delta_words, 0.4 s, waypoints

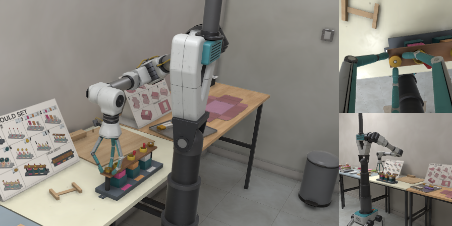R -169 796 1443, -1 100 0, 92 1 38, 37, tips 0 -25 200, 22 12 199, -22 12 200. Base. Camera 1705, 3 35 94, 100 -9 0

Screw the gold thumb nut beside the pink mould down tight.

R left 1 ccw 56 tipright 1 close 1t500500500i500501501m500500500 B500500500
